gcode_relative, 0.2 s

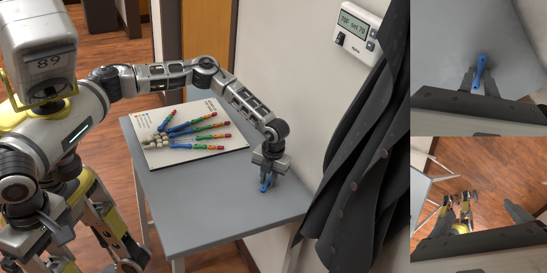R 264 -305 295, 0 0 -100, 0 -100 0, 110. L 544 318 14, 0 0 -100, 98 -17 0, 23. Base. Camera 668 -577 910, -28 73 -63, 93 37 1

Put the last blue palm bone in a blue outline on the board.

T2 G91 G1 X0.1 Y-0.3 Z-0.2 A0.0 B0.0 C0.3 S0.4
